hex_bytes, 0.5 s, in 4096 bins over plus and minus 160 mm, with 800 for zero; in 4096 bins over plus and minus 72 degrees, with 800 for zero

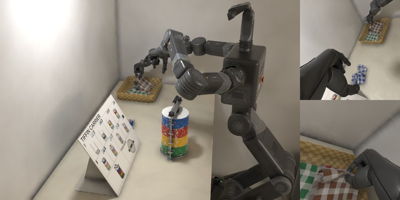R -83 857 2110, -10 99 7, -78 -12 62, 0, tips 15 38 123, 17 53 124, 7 45 63, -10 43 56, -22 42 51. L 44 572 1518, -5 100 7, 60 9 -80, 36, tips 15 -11 124, 15 -82 126, 7 -43 74, -10 -40 66, -22 -39 60. Base. Camera 954, 0 44 90, 100 0 0

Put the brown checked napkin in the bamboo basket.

8398818DF7D3835869FFF8008008008008008008008008008008008008008008008008008008008008009E9800800800800800800800800800800800800800800800800800800
